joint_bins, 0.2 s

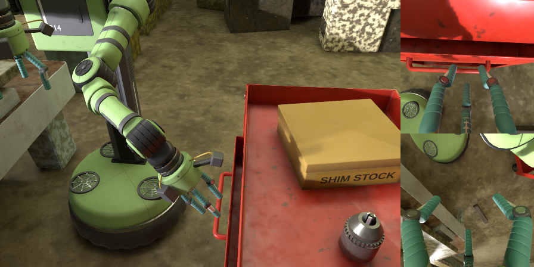R joints 101 7 -79 85 -80 102 -100, 440 39 945, 0 0 -100, 0 100 0, 102. L joints 63 -15 72 67 93 64 78, 546 484 716, 0 57 -82, 86 41 29, 48. Torso joints 589. Camera 1024 545 1304, -78 -13 -62, -14 99 -3

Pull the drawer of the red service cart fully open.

128 129 128 129 128 128 128 255 123 134 130 116 129 122 136 121 128
